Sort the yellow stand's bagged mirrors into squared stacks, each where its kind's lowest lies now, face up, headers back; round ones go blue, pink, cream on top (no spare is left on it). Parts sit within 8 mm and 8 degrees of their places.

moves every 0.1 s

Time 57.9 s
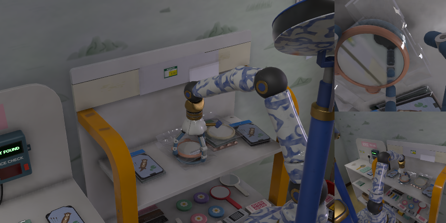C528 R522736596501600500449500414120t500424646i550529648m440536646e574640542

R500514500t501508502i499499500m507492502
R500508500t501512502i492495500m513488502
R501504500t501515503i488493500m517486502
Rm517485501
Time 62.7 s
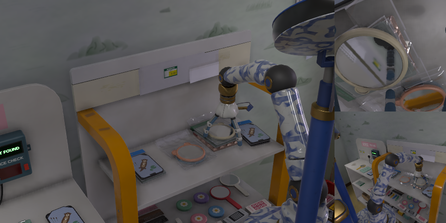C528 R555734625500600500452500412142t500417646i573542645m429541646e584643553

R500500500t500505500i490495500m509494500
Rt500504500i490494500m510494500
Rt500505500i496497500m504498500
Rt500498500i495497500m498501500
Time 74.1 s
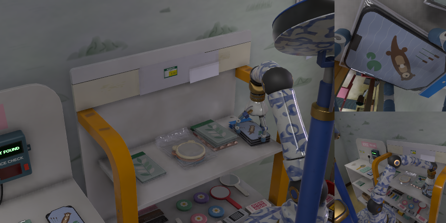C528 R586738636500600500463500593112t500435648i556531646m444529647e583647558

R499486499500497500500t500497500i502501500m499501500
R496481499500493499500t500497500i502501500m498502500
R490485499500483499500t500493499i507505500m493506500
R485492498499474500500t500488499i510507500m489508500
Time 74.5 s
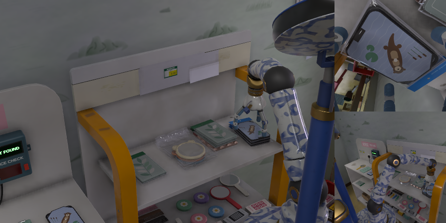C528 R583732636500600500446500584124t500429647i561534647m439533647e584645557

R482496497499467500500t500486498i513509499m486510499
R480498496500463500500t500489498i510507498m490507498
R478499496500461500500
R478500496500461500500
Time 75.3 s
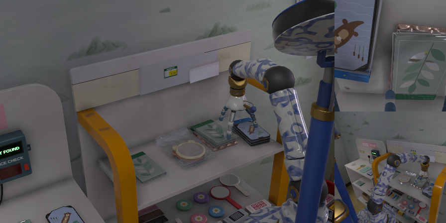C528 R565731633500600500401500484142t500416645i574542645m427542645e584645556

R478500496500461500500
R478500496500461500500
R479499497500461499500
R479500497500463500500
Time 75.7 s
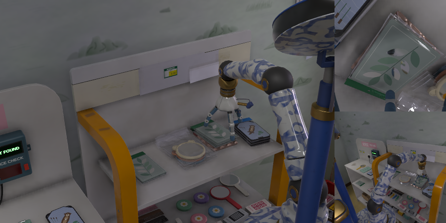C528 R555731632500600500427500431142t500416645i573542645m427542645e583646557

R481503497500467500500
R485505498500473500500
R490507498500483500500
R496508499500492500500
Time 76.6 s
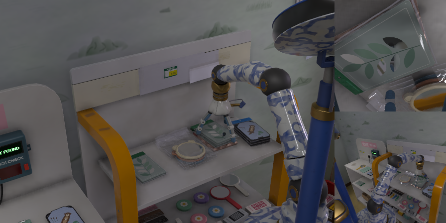C528 R549735631500600500456500410142t500416645i573542645m427542645e582648560

R499504500t500504501i497498501m503498501
R499508499t500509501i493496501m508495501
R499506500t500512501i490494501m510494501
R500502500t500512500i490494500m510494500
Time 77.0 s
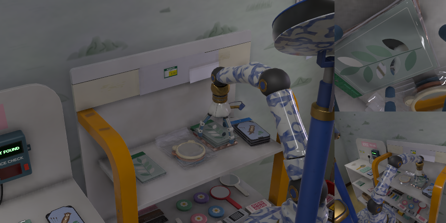C528 R549737631500600500455500411132t500427647i565537646m436537647e582649560

Rt500509500i489494500m510494500
Rt500506500i490494500m510495500
R500500500t500496501i497499501m503498501
Rt500501502i495497502m506494502
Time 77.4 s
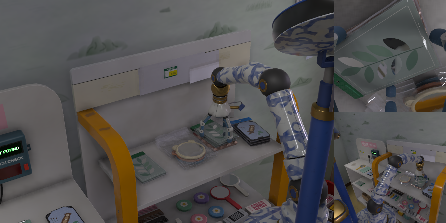C528 R549737631500600500455500411121t500428647i556533647m442535646e582649560

Rt500508503i490494502m512490503
Rt500510502i488493501m511491502
R500499500t500515501i486492500m514489501
R500497500m514489500
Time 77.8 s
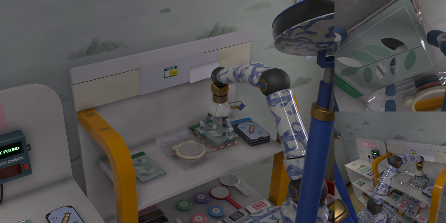C528 R549737631500600500455500411116t500430647i552530648m443534647e582649560

R500493500i489492500m514488500
R500489500t500513501
R500485500i490492500m514487501
R500484500
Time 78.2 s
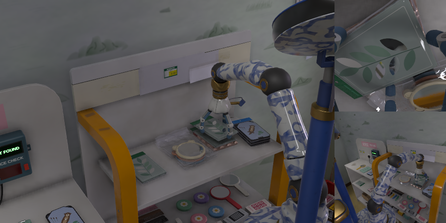C528 R549732631500600500455500410115t500429647i552529647m443533647e582648559

R501490499
hold
R500499500t500513502m513486501
hold
hold
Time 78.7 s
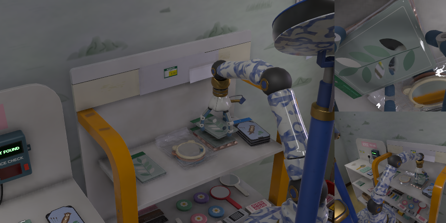C528 R549730631500600500455500410115t500429647i552529647m442532647e582647559

R496499497i492493501
R490499492500501500500
R478499481e490495489
R466500471500502500500i492493500m513486501
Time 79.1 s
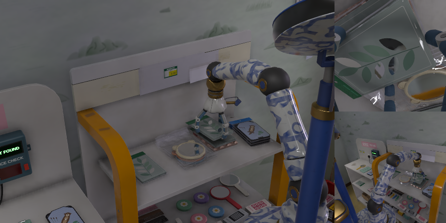C528 R542730626500600500454500411115t500428647i552529648m442532647e580646556

R457500464500502500500
R454500461500502501500
R453499460500502501500
R452499458500502500500
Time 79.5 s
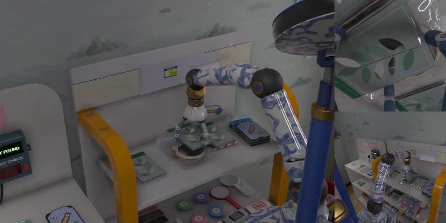C528 R521730609500600500451500413115t500428647i552528648m442532647e573644550

R455499462500502500500
R461500467i494493500m512486501
R474500478500501501500
R486499489
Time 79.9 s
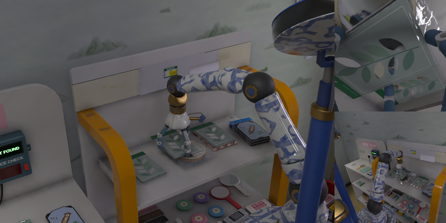C528 R506730597500600500449500414115t500428647i552528648m442531647e566645546

R495499496
hold
hold
hold
hold
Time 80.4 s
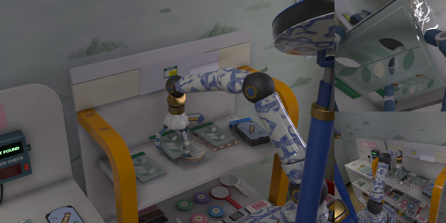C528 R505730597500600500449500414115t500428647i552527648m442531647e566645545

R497499498
R493499495
R484500488500499500500
R474500481
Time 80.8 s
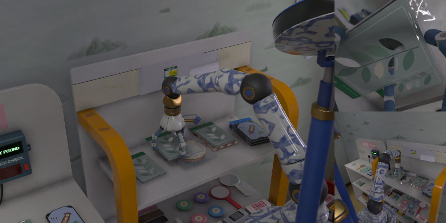C528 R500730593500600500450500413115t500428647i552527648m442531647e564646545

R467503477500498500500
R465507475
R464511474500498500500
R465514475
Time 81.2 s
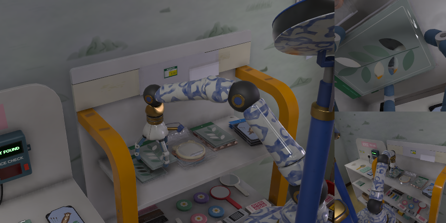C528 R484734583501600500452500412115t500428647i552527648m442531647e555651544

R471516480500499501500i495493500m513487501
R480516486500499501500e484511495
R490512492
R496508497
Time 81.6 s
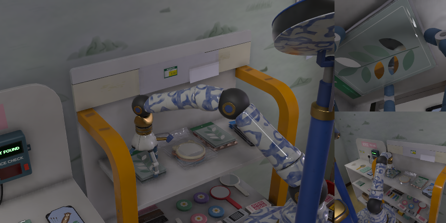C528 R476740578500600500453500412116t500428647i553526648m442531647e548657542

hold
R500501500
Ri493496500
hold
Rt500511501i494497500m510490501
Rt500503501i498499501m503497501
Rt500499500i501500500m499500500
R500497501t500499500i501500500m499501500
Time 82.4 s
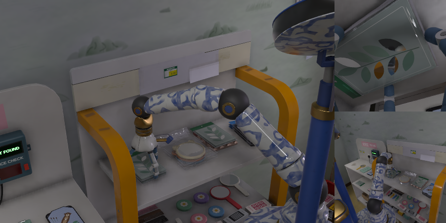C528 R476741578500600500453500412119t500426646i554526648m440532647e547657542

R501493501t500499500i502501500m499501500
R504485503t500498500i502501500m498501500
R510479507t500496500i507505500m495502500
R523481517t500493500i512510500m491506500
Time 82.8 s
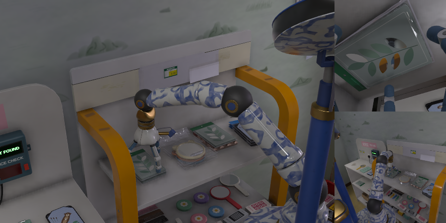C528 R479734580500600500453500412128t500423646i559529648m436535647e550655542

R535486527t500493500i514512500m490507500
R545492536t500496500i510509499m494505500
R549498539
R550500540i501502499
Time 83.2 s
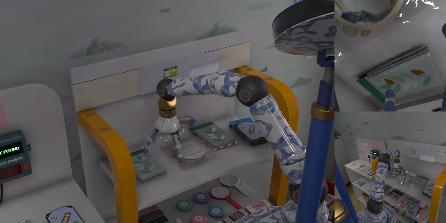C528 R499731595499600500453500412142t500417646i571540647m428541647e561648545

R552500541
R552500540t500501500
R552500540
R551499540500501499500
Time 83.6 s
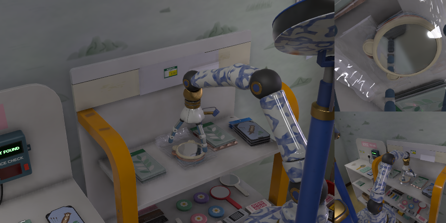C528 R523731612499600500453500412142t500418646i571541646m428541647e572645550

R550500540
R550501540
R546502536
R535506527500500499500
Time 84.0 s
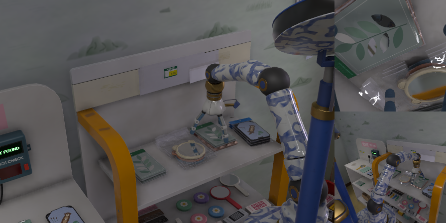C528 R542732626499600500453499412142t500418646i571541646m428541647e580646557

R521511517
R509512508
R503511502e496503501
R500506500
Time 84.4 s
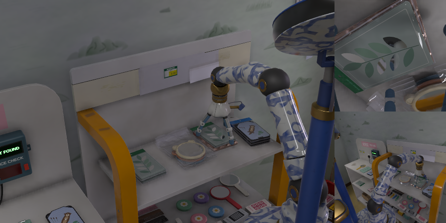C528 R548737631500600500453500412142t500418646i571541646m428541647e581648560

hold
hold
R499505500500501500500t500503500i497499500m503499500
R497510500t500509500i492496500m508496500
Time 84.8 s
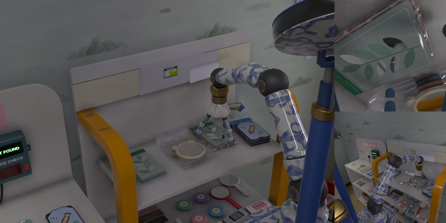C528 R548739631500600500452500412142t500420647i569540647m431540647e580649560

R498508500500501500500t500512500i489494500m510495500
R500503500t500511500i490494500m509495500
R500501500t500507500i490494500m509495500
Rt500502501i500499500m500499500
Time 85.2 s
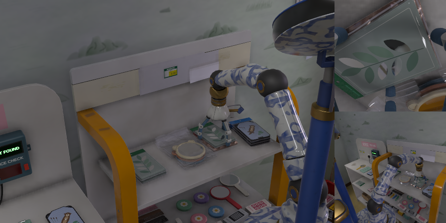C528 R547740631500600500451500413120t500431646i556533647m440536647e580649560

Rt500499501i496498501m505496501
Rt500504502i491495502m511492502
Rt500508502i486492501m515490502
Rt500509502i489494501m512491502
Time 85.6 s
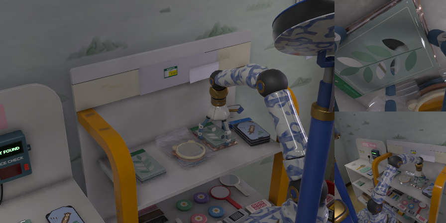C528 R547740631500600500451500413116t500429647i553530648m443534647e580649560

R500498500t500515501i487493500m514489501
R500496500i489493500
R500493500m514488501
R500490500t500512501
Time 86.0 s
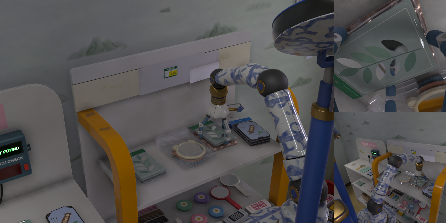C528 R547739631500600500451500413115t500431647i552530648m442534647e580649560

R501486500
R501484499
R500489500t500513501m514486501
R500496500
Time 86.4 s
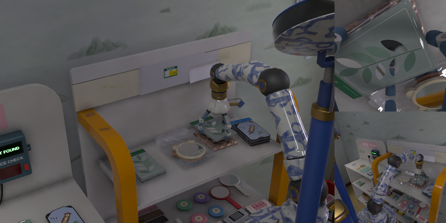C528 R547733631500600500451500413115t500430647i552529648m442534647e581648559

hold
Rt500513502i491493500m514486501
R499499499
R496496497
R491492492
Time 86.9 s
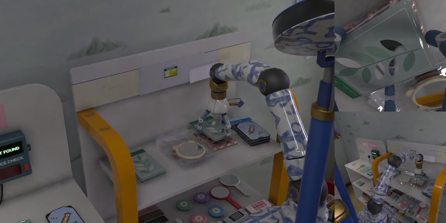C528 R547733631500600500451500413115t500429647i552529648m442533647e581648558

R478493481i492494500m513486500
R464496471500499500500
R455498465
R451500461500499501500
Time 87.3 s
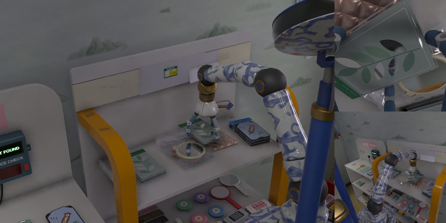C528 R535731621500600500452500412115t500429647i552528648m442532647e576646553

R450500460
R450499460i493494500m513486501
R449499459500499500500
R450499460
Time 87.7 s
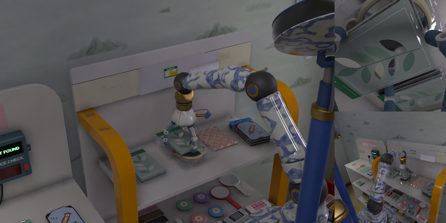C528 R512731605500600500453500412115t500429647i552528647m441532647e567646548

R450500460500499501500
R451501461t500514501i494494500
R453505462500499501500
R456509464e471515489
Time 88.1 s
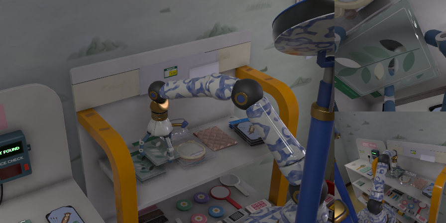C528 R487732586500600500454500411115t500429646i552528647m441532647e556651544

R466511473
R479512484500499501500
R491510493
R497508498t499514502i495494500
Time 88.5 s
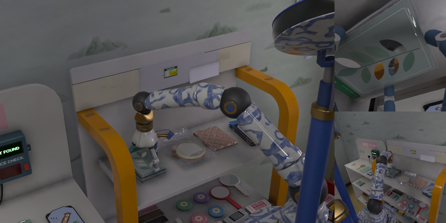C528 R477736578500600500455500411115t500429646i552528647m441532647e549656542

hold
R501501501
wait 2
Rt499510501i496496500m510490501
Rt500503501i499499500m503497501
R500497500t500499500i501500500m499500500
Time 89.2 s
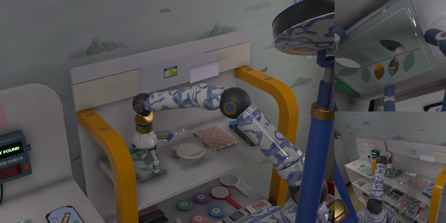C528 R476738578500600500455500411116t500428646i553527647m441532647e548656542

R501493500t500499500i501501500m499500500
R502484499500501500500t500499500i502501500m498501500
R503475496500504500500t500498500i502502500m498501500
R510467488500511500500t500496500i509506500m495503500
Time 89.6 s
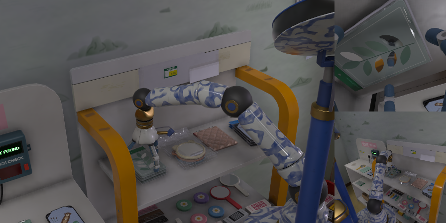C528 R477731577499600500453500412121t500426646i555528647m439533647e550654541

R518461479500520500500t500493500i513510500m492506500
R526455470499528500500t500492500i514510499m490507499
R530452464499534500500t500495500i509507499m495505500
R532450462499537500500t500499500m498502500
